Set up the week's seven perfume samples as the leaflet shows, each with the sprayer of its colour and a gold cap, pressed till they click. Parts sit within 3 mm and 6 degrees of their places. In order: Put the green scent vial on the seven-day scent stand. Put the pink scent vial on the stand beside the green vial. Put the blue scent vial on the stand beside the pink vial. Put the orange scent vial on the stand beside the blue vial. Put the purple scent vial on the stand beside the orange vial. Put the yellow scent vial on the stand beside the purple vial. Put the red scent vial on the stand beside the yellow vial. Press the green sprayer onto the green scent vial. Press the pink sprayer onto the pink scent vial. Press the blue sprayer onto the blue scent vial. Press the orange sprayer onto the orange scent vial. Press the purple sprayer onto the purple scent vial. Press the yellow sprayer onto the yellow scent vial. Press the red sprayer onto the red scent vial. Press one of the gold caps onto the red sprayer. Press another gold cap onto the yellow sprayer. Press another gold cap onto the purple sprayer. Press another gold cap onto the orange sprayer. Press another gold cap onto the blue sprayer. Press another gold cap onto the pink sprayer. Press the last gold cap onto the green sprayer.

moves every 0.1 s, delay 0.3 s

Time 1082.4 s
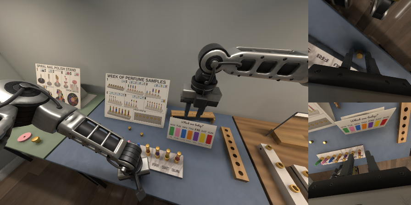C540 R539576320500600500597500476032e607523296 L483636286500600500402500481032e427538297

L500500500500499500468
hold
hold
hold
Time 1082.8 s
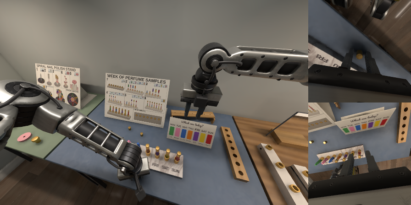C540 R539576320500600500597500476032e607523296 L483637286500600500402500481032e427538297

L500492500
L500479500
L500471502
L499470505
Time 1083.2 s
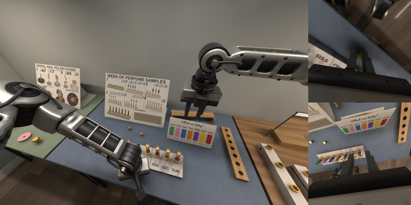C540 R539576320500600500597500476032e607523296 L483635286500600500402500480015e426537297

L499470513499499501500
L499468522499498501500
L499467528500497500500
L499467531500496500500
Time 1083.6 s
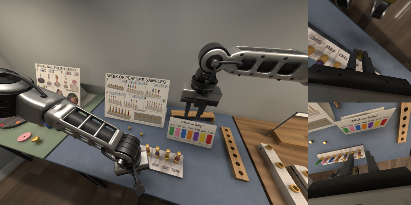C540 R539576320500600500597500476032e607523296 L483622289500600500402500480015e423527296

L499470531500496500500
L500476531500497500500
L501486527500498500500
L502497521500498500500
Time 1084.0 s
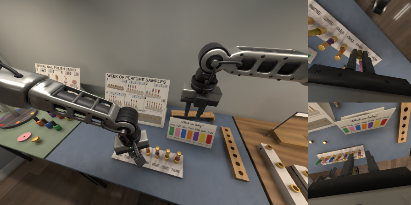C540 R539576320500600500597500476032e607523296 L483608302500600500403500475015e420519294

L502504513
L501505505
L500504501
hold
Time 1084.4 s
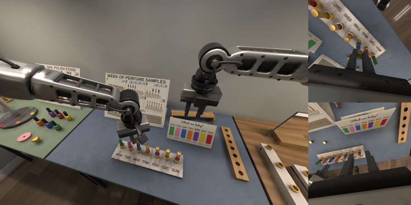C540 R539576320500600500597500476032e607523296 L484605311500600499404500472015e421519294

hold
hold
L500505500e504499501
L501511500
L501513500
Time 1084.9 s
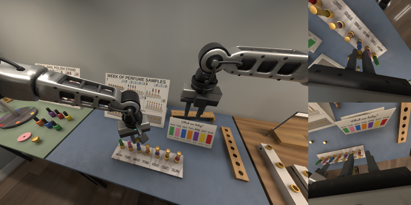C540 R539576320500600500597500476032e607523296 L484606312500600500404500472015e421520294

L500513500
L500513500
L500512500
L500510500
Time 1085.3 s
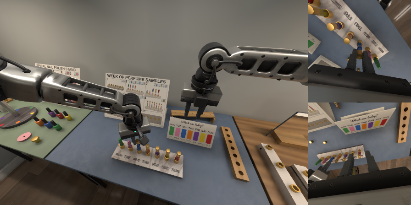C540 R539575320500600500597500476032e607523296 L484610312500600500404500472015e423522295

L500509500
L500508499
L499506499
L499500499
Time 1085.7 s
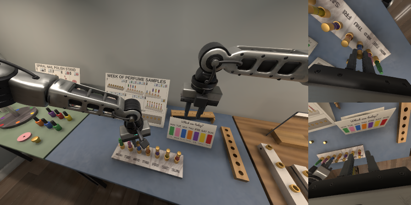C540 R539575320500600500597500476032e607523296 L484614312500600500404500472015e423524296

L500493499
L500492500
hold
hold
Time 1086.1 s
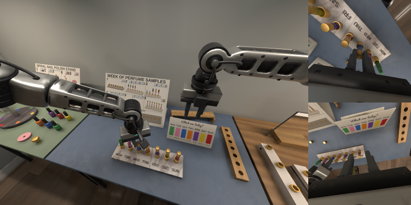C540 R539576320500600500597500476032e607523296 L484614312500600500404500472015e423523295

hold
L500504500
L500508500
L500507500
hold
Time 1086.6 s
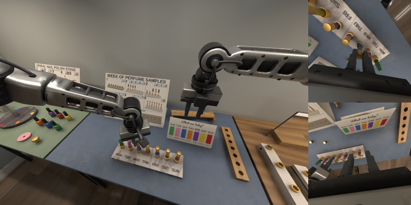C540 R539575320500600500597500476032e607523296 L484612312500600500404500472015e423523295

hold
L500501500500500500517
hold
hold
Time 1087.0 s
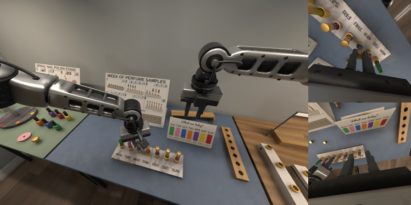C540 R539575320500600500597500476032e607523296 L484614312500600500404500472015e423524296

hold
L500494500
L500484500
L500477504500501500500
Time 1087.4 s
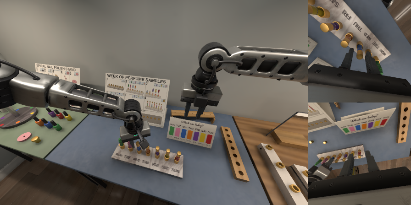C540 R539575320500600500597500476032e607523296 L484614312500600500404500472032e423524296

L499475512500503500500
L499488524500503500500
L500512535
L501530538500499500500
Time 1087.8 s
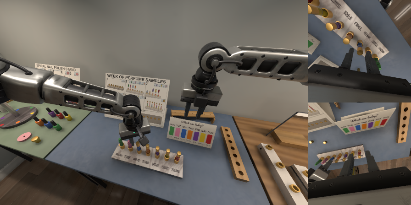C540 R539575320500600500597500476032e607523296 L484607313500600500404500473032e421520294

L501538535500496500500
L500537529501494500500
L500533524501493500500
L500527518501494500500
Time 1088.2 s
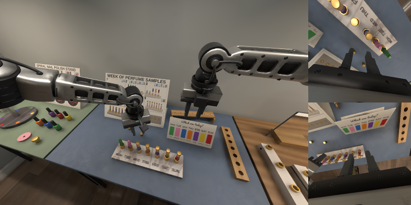C540 R539575320500600500597500476032e607522296 L484613328500600500404500473032e427529297

L501522511501496500500e513513502
L501514506
L500506503500499500500
hold
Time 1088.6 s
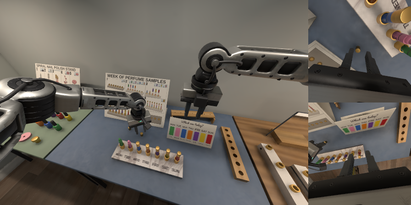C540 R539575320500600500597500476032e607523296 L484627337500600500406500465032e434539299

hold
hold
L500507500
L499514500
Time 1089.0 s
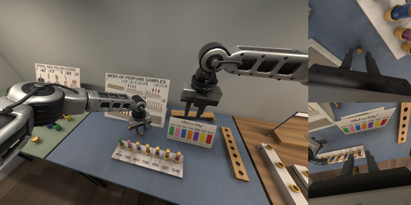C540 R539575320500600500597500476032e607523296 L484629338500600500407500464032e435540299

L500515500
L500512500
L500508500
L499504500
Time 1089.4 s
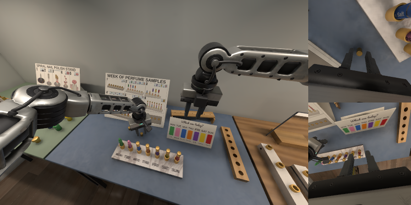C540 R539575320500600500597500476032e607523296 L484634338500600500407500464032e436543298

L500502500
hold
hold
hold
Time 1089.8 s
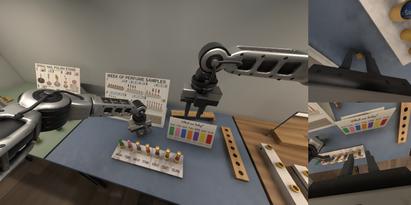C540 R539575320500600500597500476032e607523296 L484636338500600500407500464032e437544298

L500500500500500500468
hold
hold
hold
L500492500
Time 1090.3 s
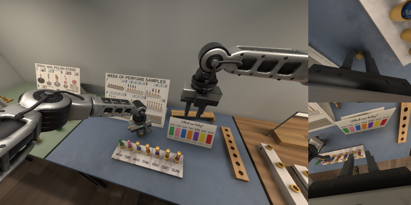C540 R539575320500600500597500476032e607523296 L484636338500600500407500464015e437545298

L500479500
L499470498
L497469494500501500500
L495469488
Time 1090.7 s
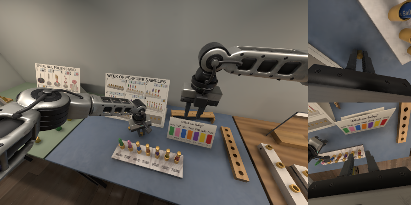C540 R539575320500600500597500476032e607523296 L484632338500600500407500464015e435542298

L491467480500501500500
L487466474500502500500
L485467472
L486471471499500500500
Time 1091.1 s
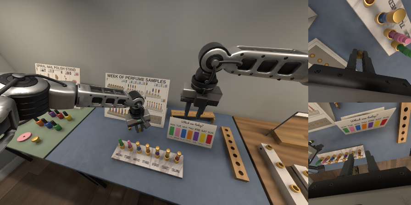C540 R539575320500600500597500476032e607523296 L482618333500600501406500465015e427531297

L486478470499499500500
L488487473e483484489
L491497480499498500500
L495503489
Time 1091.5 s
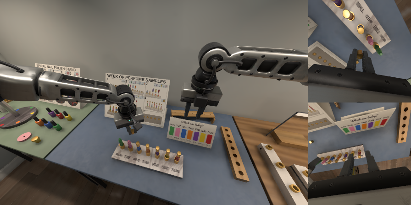C540 R539575320500600500597500476032e607523296 L475605320500600501406501466015e416520292

L497505496
L499504499
hold
hold
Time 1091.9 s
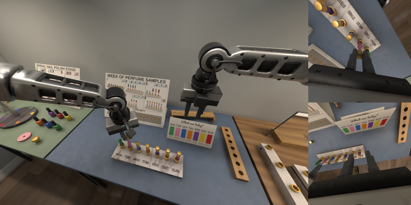C540 R539575320500600500597500476032e607523296 L473605314500600500407500464015e412518290

hold
L501506500
L501511501
L501513501
L500513500
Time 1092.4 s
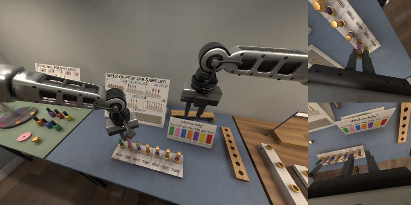C540 R539575320500600500597500476032e607523296 L473606314500600500407500464015e413519290

L500513500
L500512500
L500511500
L500509500
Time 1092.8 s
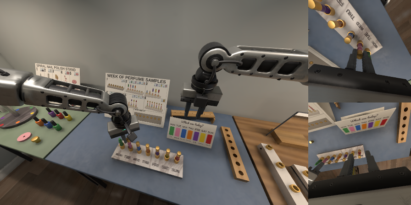C540 R539575320500600500597500476032e607523296 L473611315500600500407500464015e414522292

hold
hold
L500500499
L500494499
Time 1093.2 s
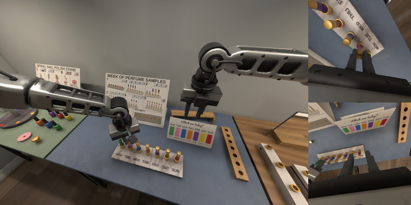C540 R539575320500600500597500476032e607523296 L473614315500600501407500464015e414524292

L500493500
L500495500
hold
hold
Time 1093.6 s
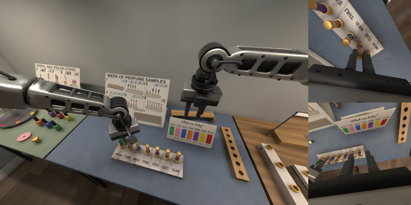C540 R539575320500600500597500476032e607522296 L473613314500600500407500464015e414523291

L500505500
L500508500
L500506500
hold
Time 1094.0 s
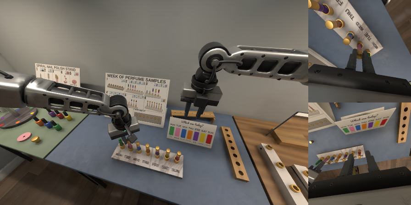C540 R539575320500600500597500476032e607522296 L473612315500600500407500464015e414523292

L500502500
hold
L500502500500500500517
hold
hold
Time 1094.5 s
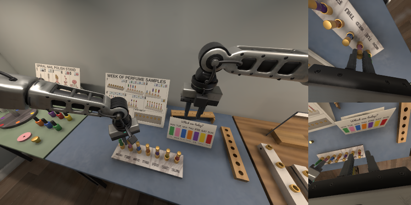C540 R539575320500600500597500476032e607523296 L473614315500600500407500464015e414524292

hold
L500498500
L500490500
L500481501
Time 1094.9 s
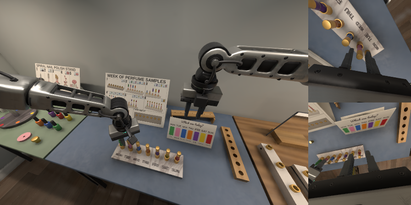C540 R539575320500600500597500476032e607523296 L473615315500600500407500464032e414524292

L499474505e498484496
L498475513500501500500e500485497
L497493527500502500500
L494514538500503500500
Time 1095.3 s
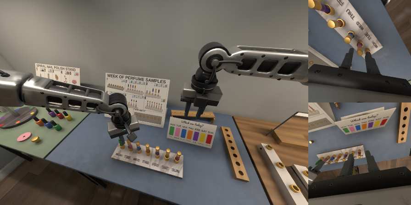C540 R539575320500600500597500476032e607523296 L473607316500600500407500464032e413520291

L492526539
L490530537500499500500
L489531535
L490531533501499501500
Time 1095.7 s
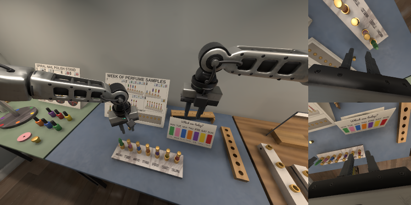C540 R539575320500600500597500476032e607522296 L470610330500600500406500467032e416524293

L491527528501499501500
L493523523501499500500
L495518516501499500500
L497515509
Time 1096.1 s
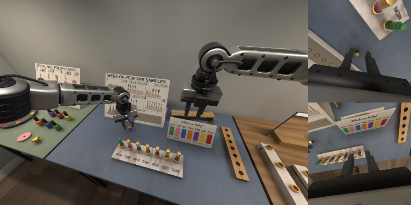C540 R539575320500600500597500476032e607523296 L466623344500600500406500465032e423536296

L499508504
hold
L500500501
hold
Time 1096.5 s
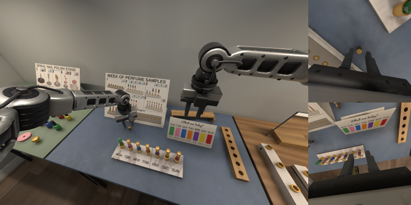C540 R539575320500600500597500476032e607523296 L465629349500600500407500464032e427542297

hold
L500508500
L499515500
L499515500
L500511500
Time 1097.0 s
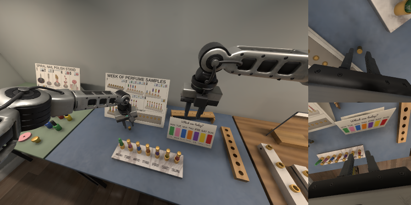C540 R539575320500600500597500476032e607523296 L465630349500600500407500464032e427543297

L500508500
L500505501
L500502500
hold
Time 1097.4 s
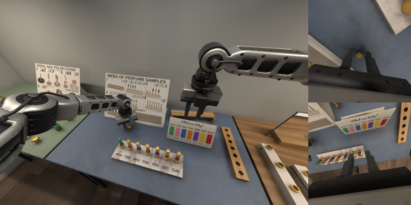C540 R539575320500600500597500476032e607523296 L464636349500600500407500464032e429546297

hold
hold
L500500500500500500468
hold
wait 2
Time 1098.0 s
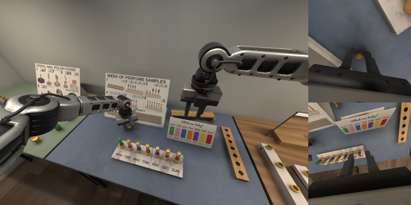C540 R539575320500600500597500476032e607523296 L464636349500600500407500464032e429547296

L500498500
L500486500
L500473499
L500468494
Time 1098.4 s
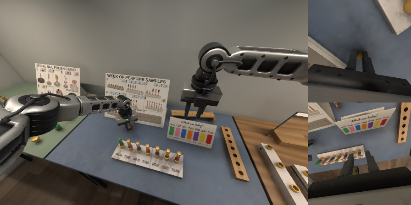C540 R539575320500600500597500476032e607523296 L464636349500600500407500464015e429546296

L499469487e483474497
L498469477e478470494
L498469467e475468490
L497469462
